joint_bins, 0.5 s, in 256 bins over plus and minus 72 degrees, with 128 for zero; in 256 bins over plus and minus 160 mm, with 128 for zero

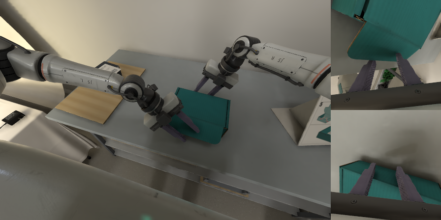R joints 89 11 -101 53 -69 67 39, 600 -13 52, 2 35 -94, -4 -94 -35, 51. L joints 89 47 -110 121 -84 30 94, 375 2 65, 3 -71 -71, 49 -60 63, 51. Torso joints 343. Base. Head 17 52. Camera 142 22 485, 59 18 -79, 29 -96 0

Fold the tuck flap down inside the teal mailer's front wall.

128 128 128 128 128 128 128 102 136 129 133 127 140 135 116 99 127 128 128 128 128 128
